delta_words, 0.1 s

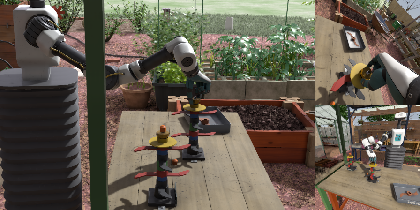R 155 551 1764, 0 100 0, 60 0 80, 21, tips 15 21 124, 15 72 125, 7 43 73, -10 41 65, -22 39 59. Base. Camera 788, 0 31 95, 100 -1 0

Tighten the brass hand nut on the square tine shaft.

R right 0 cw 13 close 16t501517496i502482495m500500498r500500497l501501497 B500500500
